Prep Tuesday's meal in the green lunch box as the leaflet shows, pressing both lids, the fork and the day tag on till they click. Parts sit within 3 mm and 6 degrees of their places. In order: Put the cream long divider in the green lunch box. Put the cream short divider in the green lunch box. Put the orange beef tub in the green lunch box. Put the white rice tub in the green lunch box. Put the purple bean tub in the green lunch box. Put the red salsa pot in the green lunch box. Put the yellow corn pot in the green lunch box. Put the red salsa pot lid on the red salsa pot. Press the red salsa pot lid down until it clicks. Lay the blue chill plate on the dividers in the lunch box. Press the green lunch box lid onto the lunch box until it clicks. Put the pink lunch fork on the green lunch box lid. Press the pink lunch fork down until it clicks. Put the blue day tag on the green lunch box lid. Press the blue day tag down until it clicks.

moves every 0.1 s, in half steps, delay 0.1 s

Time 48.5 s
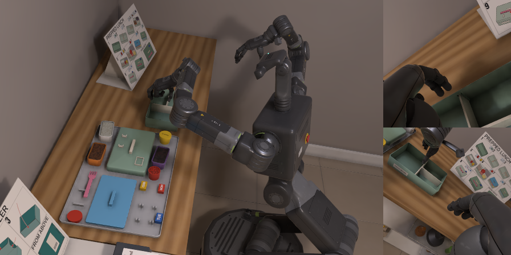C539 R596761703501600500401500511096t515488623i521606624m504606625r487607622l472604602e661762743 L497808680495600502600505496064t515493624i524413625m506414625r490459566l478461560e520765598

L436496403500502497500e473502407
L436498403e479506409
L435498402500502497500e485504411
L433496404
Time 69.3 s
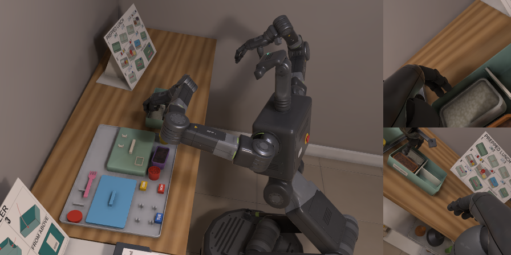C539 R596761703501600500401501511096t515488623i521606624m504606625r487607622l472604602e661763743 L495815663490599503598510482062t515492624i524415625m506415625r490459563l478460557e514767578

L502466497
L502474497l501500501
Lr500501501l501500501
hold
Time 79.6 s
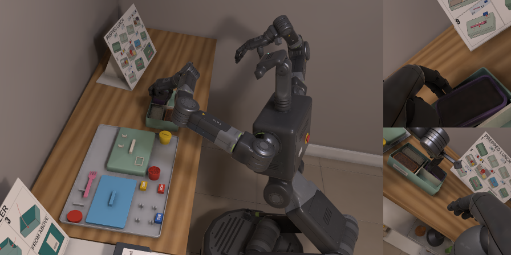C539 R596761703500600500401500511096t515488623i521606624m504606625r487607622l472604602e661762743 L498815694490599509597512480053t515487625i523420625m506420625r490457556l478458551e523767604

Lt500502500i500498500m500498500
Lt500502500i500498500m500498500
Lt500506500i500495500m500495500r500501501l500501501
L501500498i500497500m500494500r500501502
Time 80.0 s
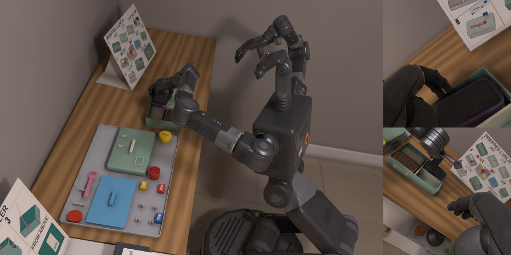C539 R596761703500600500401500511096t515488623i521606624m504606625r487607622l472604602e661762743 L498815694490599509597512479056t515489625i523417625m506419625r490457556l478458551e523767604

Lt501505500m500493500r500502506l500501504
Lm500497500r500501504
L502498497m500501500r500503505l501501506
L502486497t501501500r500502504l501500503
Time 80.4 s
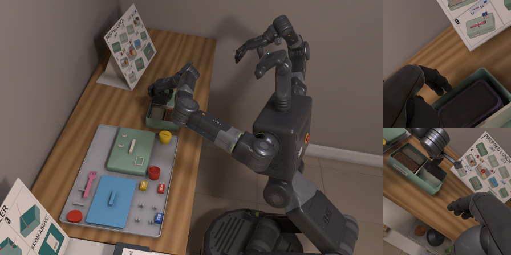C539 R596761703501600500401501511096t515488623i521606624m504606625r487607622l472604602e661762743 L498815694490599509597512479065t515493625i523415625m506412625r490459561l478460554e523767604

L501472496m500502500l500500503
L500466497t500499500l500500502
L500470497t499498500r500499501
L501480498r500499502
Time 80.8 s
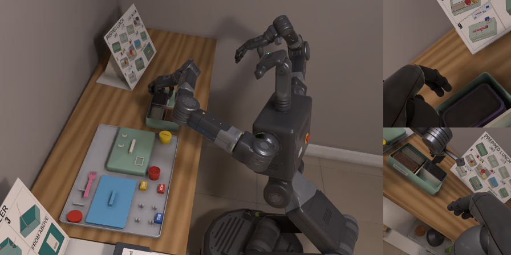C539 R596761703500600500401500511096t515488623i521606624m504606625r487607622l472604602e661762743 L498811694490599509597512479064t516493625i523415625m506414625r490461564l478460558e524765604

hold
Ll501501501
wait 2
Lt500501500i500499500m500501500
Lt500505501i498494501m499511498
Lt500512500i495487500m499533480
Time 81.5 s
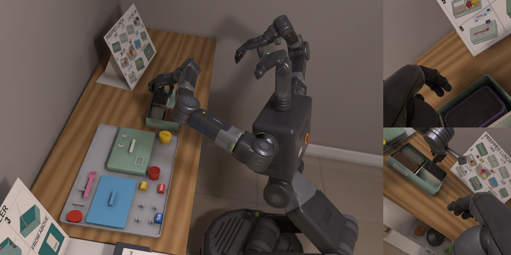C539 R596761703501600500401500511096t515488623i521606624m504606625r487607622l472604602e661762743 L498809694490599509597512479062t515492625i523414625m506415625r490460566l479461560e524765604

Lt500517499i494484499m500539461
Lt501515498i494487498m501527456
Li496493498m501510470
Lm501501488
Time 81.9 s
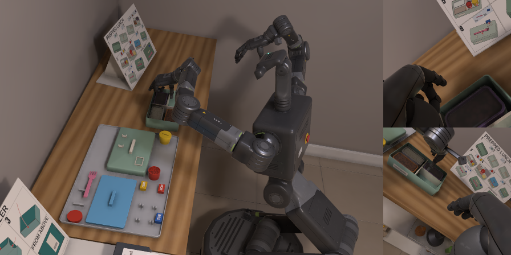C539 R596761703500600500401500511096t515488623i521606624m504606625r487607622l472604602e661762743 L498809694490599509597512479068t515508624i517397625m506455588r490460566l479461560e524765604

Lm500501495
hold
hold
L501496481498508499500t500494501i500502501
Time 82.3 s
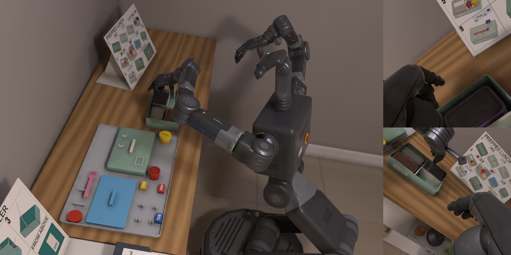C539 R596761703500600500401500511096t515488623i521606624m504606625r487607622l472604602e661762743 L498809694490599509597512479071t516512623i515396624m506456575r490460566l479461560e524765604

L501496461498518499500t500489501i500508501
L499496443498528499500t500485501i500512501e467494425
L501496432498536499500t500488500i500513500e466494410
L500494427498538499500t499489500i499511500
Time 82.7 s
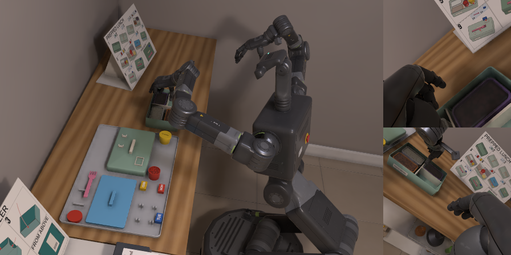C539 R596761703500600500401500511096t515488623i521606624m504606625r487607622l472604602e661762743 L498809688491599509594512468056t516501625i515404626m506457574r490460566l479461560e519764595

L500496427498538499500t499496500i500504500
L499496428498538499500t500487499i501512500m500500498r500500498l500499498
L500496427497540498500t500499500i500501500m500499500r499500500l500500499
L500496427496540499500t501490500i501510500m500500499r500500499l500500499
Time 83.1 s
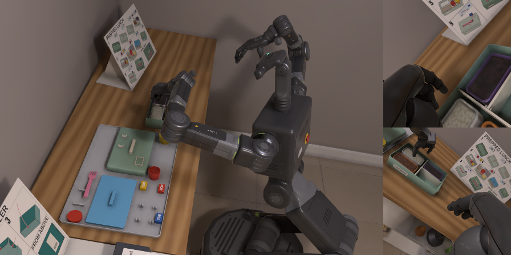C539 R596761703500600500401500511096t515488623i521606624m504606625r487607622l472604602e661763743 L498808673494599510582511444040t515490624i515415626m506457574r490460566l479461560e514765575

L502498425497540500500t500504500i500497500m500500501r500500501l500500501e500506407
L502496425498538499500i500498500l500500501
L499496426498538499500
L499496426497540498500
